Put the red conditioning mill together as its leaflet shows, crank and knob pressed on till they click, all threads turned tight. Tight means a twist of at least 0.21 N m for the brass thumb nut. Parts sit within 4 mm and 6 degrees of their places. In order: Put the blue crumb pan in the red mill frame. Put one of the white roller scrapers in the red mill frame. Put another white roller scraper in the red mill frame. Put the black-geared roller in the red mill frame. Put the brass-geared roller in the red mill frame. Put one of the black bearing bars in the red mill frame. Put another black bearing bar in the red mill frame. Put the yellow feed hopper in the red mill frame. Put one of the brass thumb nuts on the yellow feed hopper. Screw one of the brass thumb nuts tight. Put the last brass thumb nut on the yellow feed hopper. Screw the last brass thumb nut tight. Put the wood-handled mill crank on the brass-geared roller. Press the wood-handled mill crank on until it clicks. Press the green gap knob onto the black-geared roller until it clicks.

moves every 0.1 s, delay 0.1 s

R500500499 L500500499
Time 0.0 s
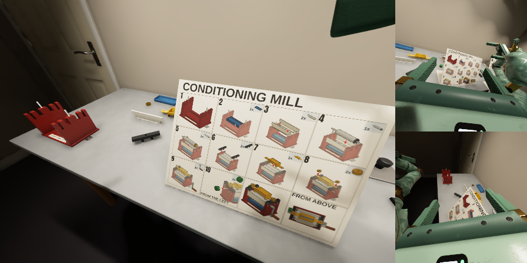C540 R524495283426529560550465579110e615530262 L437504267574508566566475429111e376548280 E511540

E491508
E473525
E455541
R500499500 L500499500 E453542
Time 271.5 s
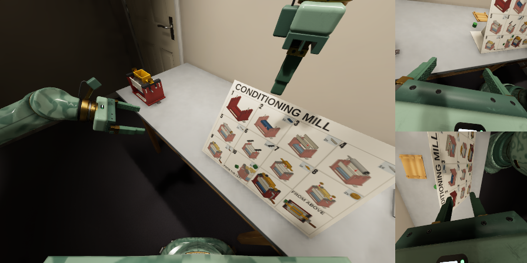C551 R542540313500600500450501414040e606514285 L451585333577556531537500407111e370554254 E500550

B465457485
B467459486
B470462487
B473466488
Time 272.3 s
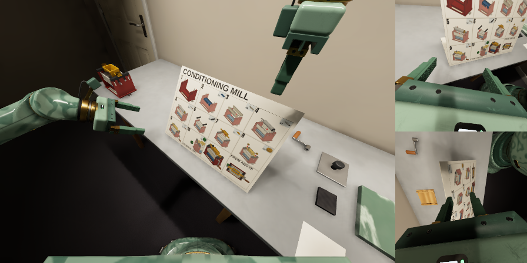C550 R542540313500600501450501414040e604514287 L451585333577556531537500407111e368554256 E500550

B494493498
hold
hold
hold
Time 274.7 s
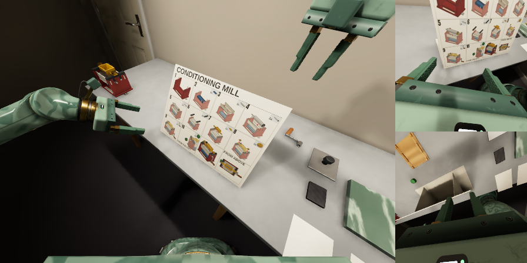C551 R564538325489599495572505431040e613510277 L451585333577556531537500407111e367554255 E500550

R519501511504465504500
R519503510504465504500
R519508510504464503500
R518513510504465503500
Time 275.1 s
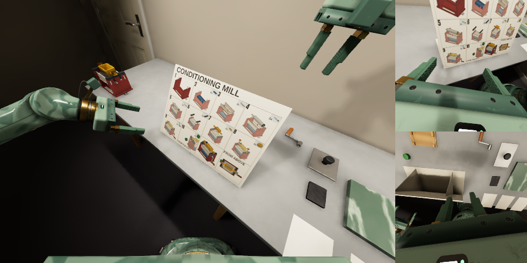C551 R572539330487599494596512475040e614510275 L451585333577556531537500407111e367554255 E500550

R517519510505465503500
R517524509505465503500
R517527509505465503500
R516529509505465503500
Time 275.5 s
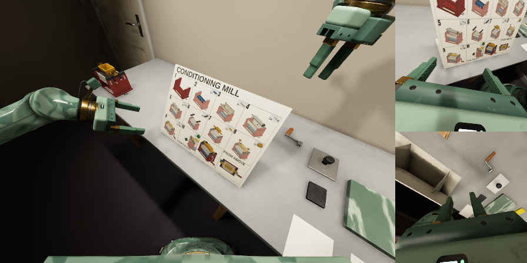C551 R579548334486599493595515527040e617514275 L451585333577556531537500407111e367554255 E500550

R516530509505465503500
R516530508505465503500
R516529508505465503500
R516529508504465503500
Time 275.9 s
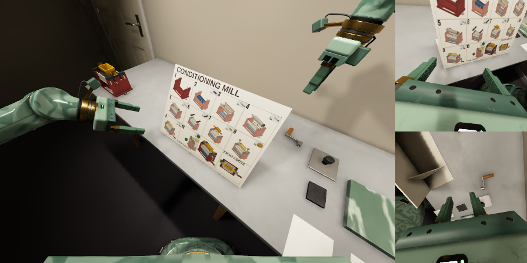C551 R586561338485599493569516571040e618519275 L451585333577556531537500407111e367554255 E500550

R516529509504465503500
R516529509505465503500
R517530509505465503500
R517529508505465502500
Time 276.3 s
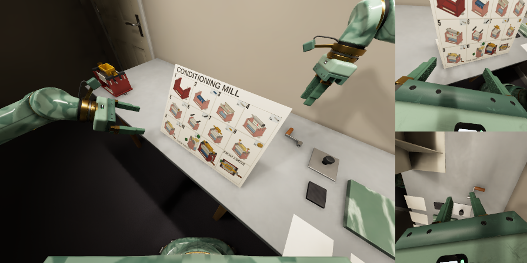C551 R593574342486599491524512596040e618524277 L451585333577556531537500407111e367554255 E500550

R516529508504465502500
R516529509504465502500
R516530509504465502500
R516530508505465502500
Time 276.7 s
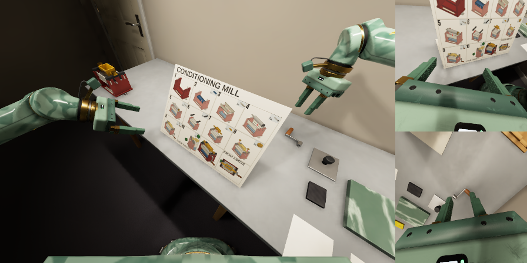C551 R600586346487599490473506596040e616529281 L451585333577556531537500407111e368554255 E500550

R515530508505468502500
R513531507504472502500
R508530504502482501500
R503527500501492500500
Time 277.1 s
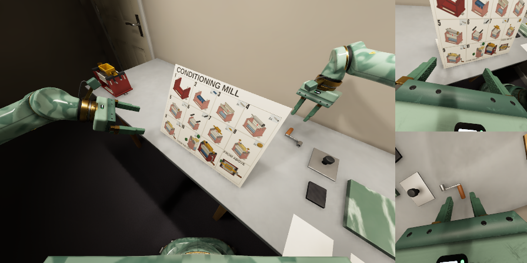C551 R606600349489599490434500576040e614535284 L451585333577556531537500407111e367554255 E500550

R500516499
hold
hold
hold
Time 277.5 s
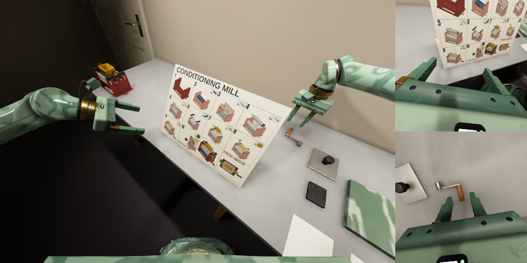C551 R606605349490599490432500573040e614537284 L451585333577556531537500407111e368554255 E500550

hold
R500503499
R500509498
R501517498500501500500
R502522498
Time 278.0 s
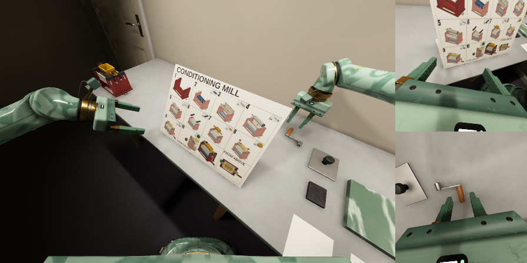C551 R606609349490599490432500574040e614539284 L451585333577556531537500407111e368554255 E500550

R501523497
R500521498
R500518498
R500515498
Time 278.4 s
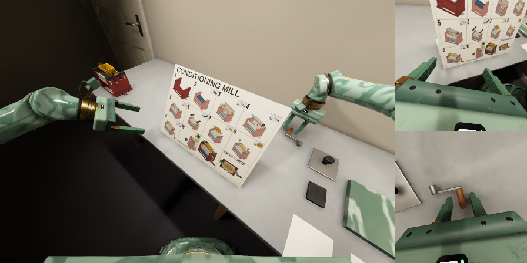C551 R606619348489599490433500574040e614544284 L451585333577556531537500407111e368554255 E500550

R500510499501500499500
R499506499
R500502500
hold
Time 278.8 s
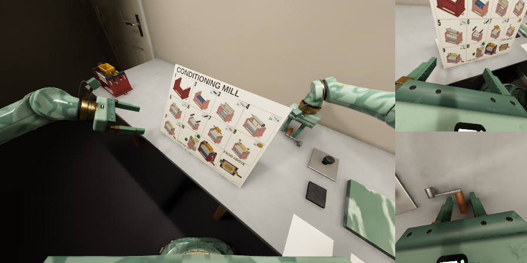C551 R606622348490599491433500574040e613545284 L451585333577556531537500407111e368554256 E500550

hold
R500500500500500500460
hold
hold
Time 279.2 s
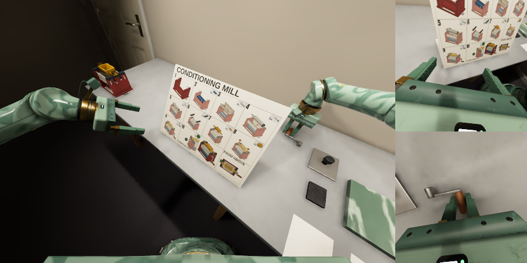C551 R606622348490599491432500574017e613545284 L451585333577556531537500407111e368554255 E500550

hold
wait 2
R500495499 L493499501500499500500
R500488499 L483499502500498500500
R499477499500501500500 L467499505501496499500
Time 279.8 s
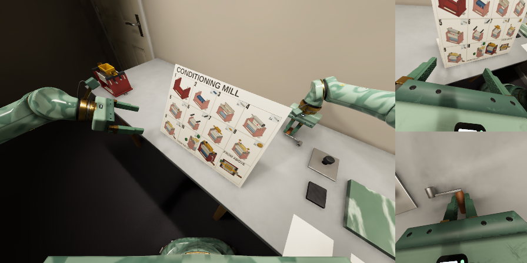C551 R606620348490599491433500574017e614544284 L448585333577556532539500408111e367553254 E500550

R497468498 L453499507501494498500
R493458497500503500500 L446499508501493498500
R488452496500506500500 L448500508501493499500
R484447494499508500500 L462500506501495500500
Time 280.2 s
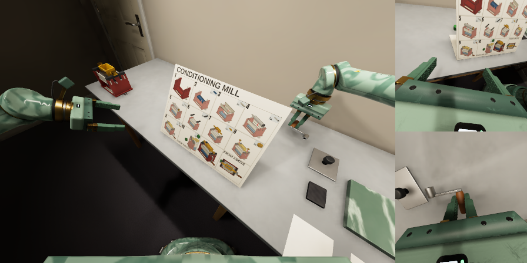C551 R603604347490599492436500577017e617536281 L427585337575553540547500412111e364550246 E500550

R482444493499509501500 L476499504500497500500
R481443493500509501500 L489499501
R480443493500509500500 L496500500500499500500
R480442493499509500500
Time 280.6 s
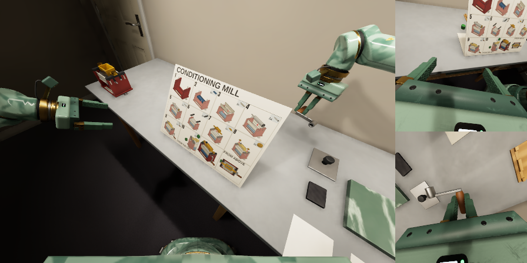C551 R596580344489599494447499585017e618525277 L421585338574553542549500413111e363549244 E500550

R480442493499509500500
R480443493499510500500
R478445492499510500500
R475450491500510500500
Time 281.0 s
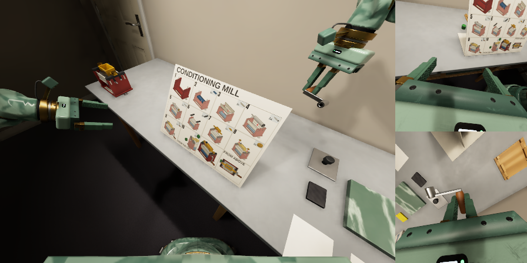C551 R587556341488599494459500591017e615514276 L421585338574553542550500413111e363549244 E500550

R472457490500510500500
R467464488500512500500
R462471486500513500500
R457480483500513500500
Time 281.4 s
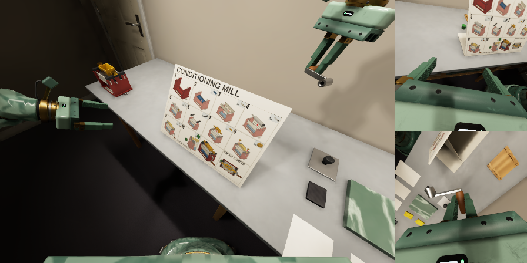C551 R573541337488599497476500597017e612507276 L421585338574553542550500413111e363549244 E500550

R452486481500514501500
R448493480499515501500
R446497480499515500500
R444499479500515500500
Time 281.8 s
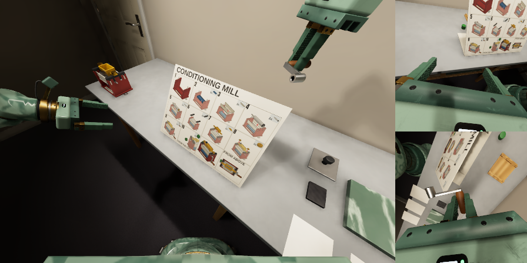C551 R552537328487599499497500600017e607505280 L421585338574553542550500413111e363549244 E500550

R444500479500515501500e481496513
R447503480500515501500e479499515
R452508482500515501500e480502515
R463522486500513501500e485511516
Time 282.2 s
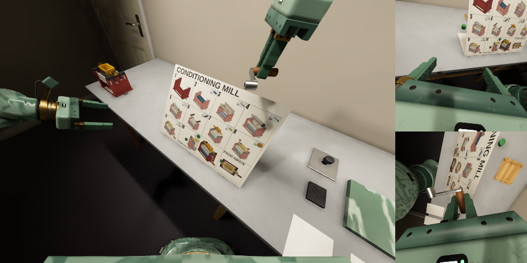C551 R530539320488599502519500598017e598504286 L421585338574553542550500413111e363549244 E500550

R476533491500511501500
R489542495500509501500
R496544498500507501500
R499535499500504500500
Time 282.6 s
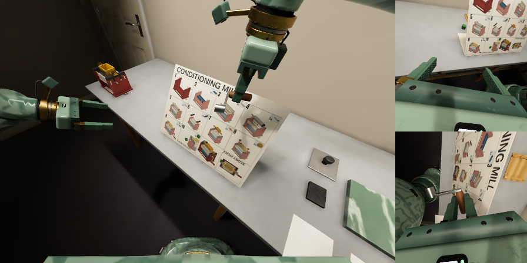C551 R523555318487599504533500595017e597513291 L421585338574553542550500413111e363549244 E500550

R500521499500503500500
R500509499
R501503500
hold
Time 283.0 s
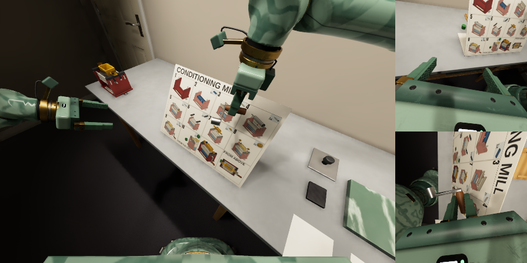C551 R523561318487599504535500594017e598517292 L421585338574553542550500413111e363549244 E500550

hold
R500499499
B501503499
B503508497
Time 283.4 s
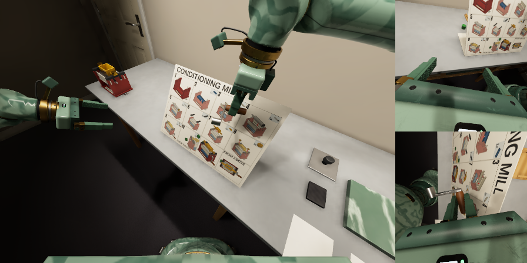C550 R523561318487599504535501594017e598517292 L421585338574553542550500413111e363549245 E500550

B505515495
L499500500 B508521494
B510527492
B512533490
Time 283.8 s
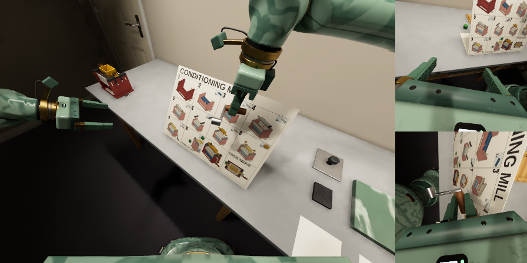C550 R523561318487599504535501594017e598517292 L421585338573553542550500413111e363549244 E500550

B514539488
B516544487
B518549485
B520554483
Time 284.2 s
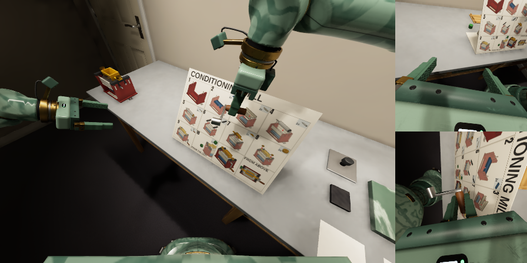C550 R523561318487599504535500594017e598517292 L421585338574553542550500413111e363549245 E500550

B521557482
B523561482
B524564481
B525566480
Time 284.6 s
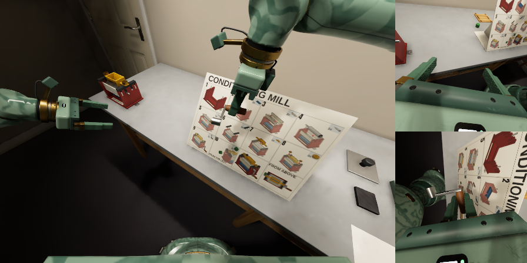C551 R523561318487599504535500594017e598517292 L421585338574553542550500413111e363549244 E500550

B526568479
B526569478
B526571478
B526571479
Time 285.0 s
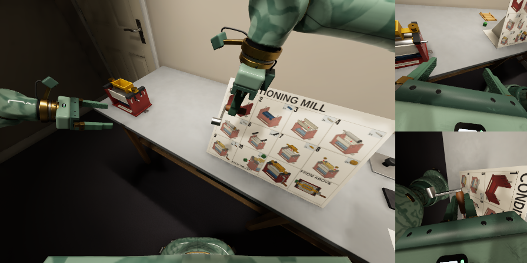C551 R523561318487599504535501594017e598517292 L421585338574553542550500413111e363549244 E500550

B527570479
B526569479
B525567479
B525565480
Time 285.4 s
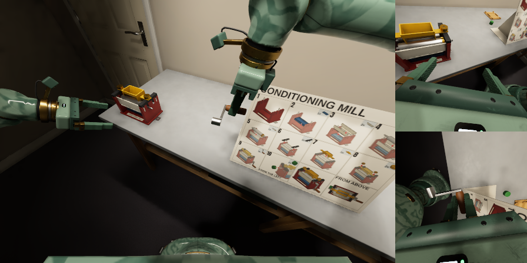C551 R523561318487599504535501594017e598517292 L421585338574553542550500413111e363549244 E500550

B524563481
B522560482
B521556483
B519551484
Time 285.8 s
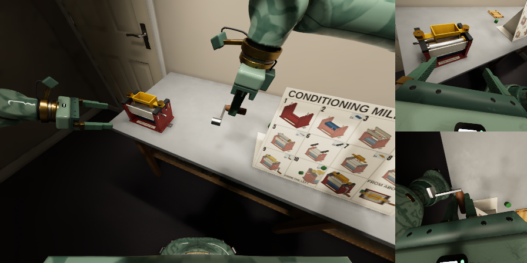C551 R523561318487599504535501594017e598517292 L421585338574553542550500413111e364549244 E500550

B517547486
B515542487
B514537489
B512531490
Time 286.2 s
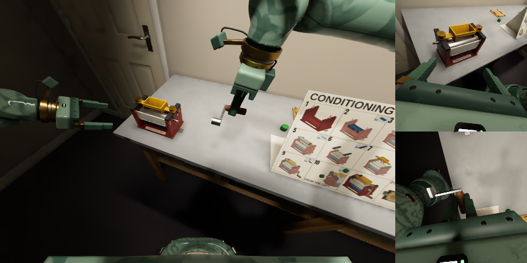C551 R523561318487599504535500594017e598517292 L421585338574553542550500413111e364549244 E500550

B509525492
B506519494
B504513496
hold
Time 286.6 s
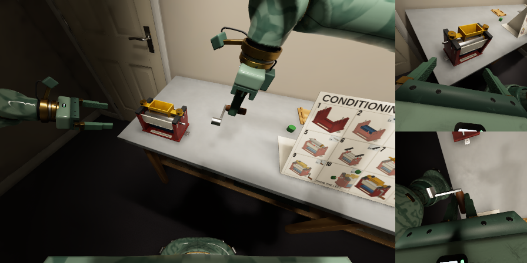C551 R523561318487599504535500594017e598517292 L421585338574553542550500413111e364549244 E500550

hold
hold
hold
hold
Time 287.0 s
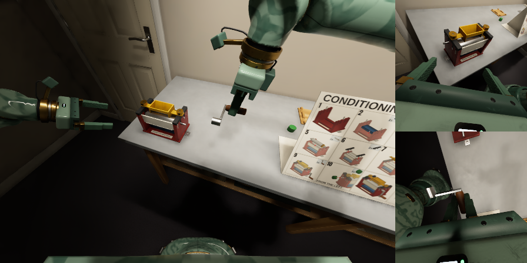C550 R523561318487599504535501594017e598517292 L421585338574553542550500413111e363549244 E500550

hold
hold
R498507506
R494515514
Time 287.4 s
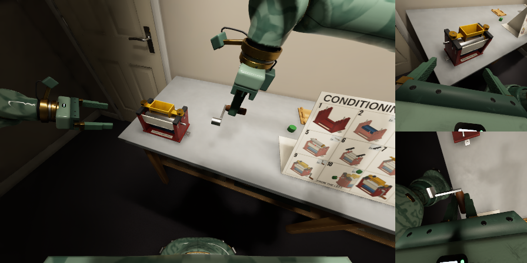C550 R523562319487599504535500594017e597517293 L421585338574553542550500413111e363549245 E500550

R490526524
R487534531
R485539534501499500500
R485540535
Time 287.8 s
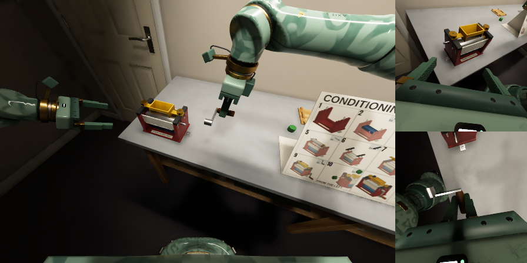C551 R518576331488599503535501594017e590524298 L421585338574553542550500413111e363549244 E500550

R485540535
R486539535
R485538535
R485537532
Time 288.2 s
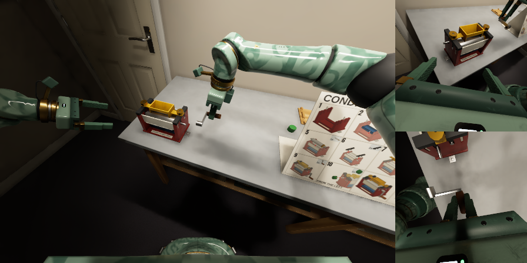C551 R512592346488599503534501594017e578534303 L421585338573553542550500413111e363549244 E500550

R485530523
R486520513
R491509505
hold
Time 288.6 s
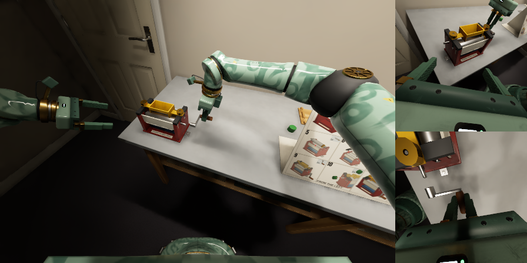C551 R506602353488599504534500594017e569540305 L421585338574553542550500413111e363549244 E500550

hold
hold
hold
R496500499501500500500
R493501500
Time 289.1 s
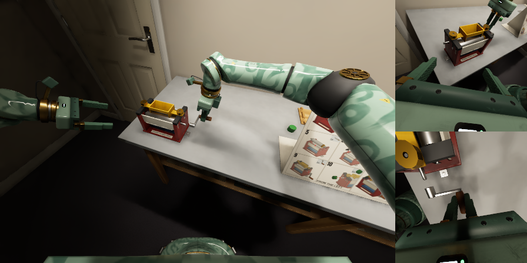C551 R506602353487599505535500594017e569540305 L421585338574553542550500413111e363549244 E500550

R492501501
R492500501
R493499501
R493499502
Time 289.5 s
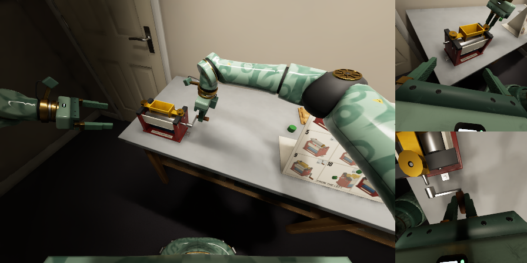C551 R503602353488599505534499594017e565540305 L421585338574553542550500413111e363549244 E500550

R491499503
R490499503
R492499502
R495499501
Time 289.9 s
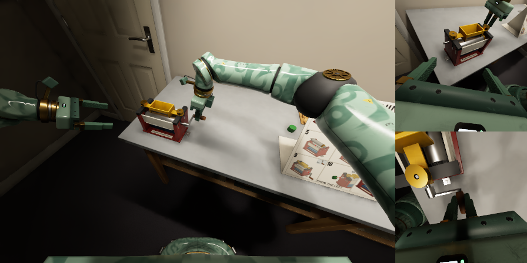C551 R499602355488599505534499594017e561541305 L421585338574553542550500413111e363549244 E500550

R497499501
R498499500
hold
hold
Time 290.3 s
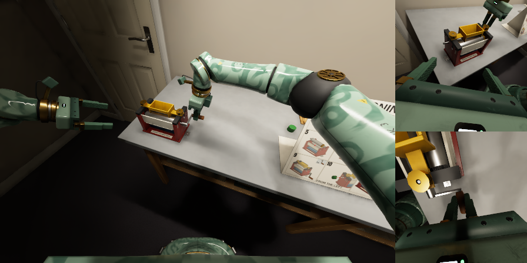C551 R498602355487599505534499594017e560541306 L421585338574553542550500413111e363549244 E500550

R498504499
R498510498500500500500
R498517496
R497520494
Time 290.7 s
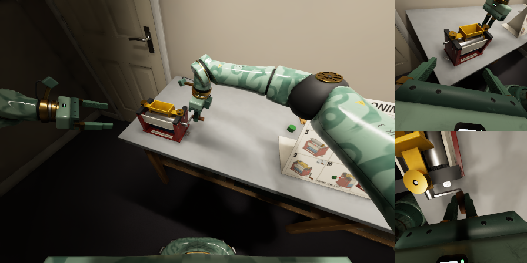C551 R498606355487599505534500594017e560543306 L421585338574553542550500413111e363549244 E500550

R495520490
R494519487501499500500
R493516484
R491513481
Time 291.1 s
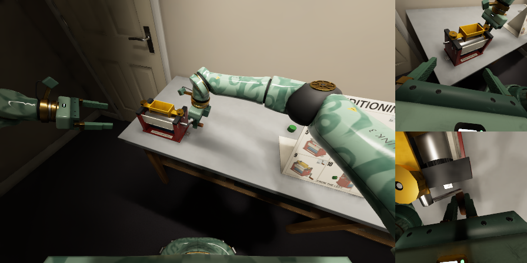C551 R497614351488599506535499594017e561547305 L421585338574553542550500413111e363549244 E500550

R490508478
R489505476
R491501479
R492499483500499501514
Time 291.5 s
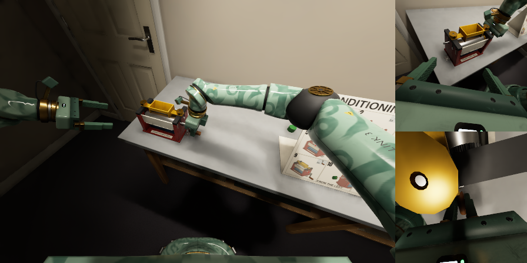C551 R494618343488599505535499594017e562549305 L421585338574553542550500413111e363549244 E500550

R495498490
hold
hold
R501499500
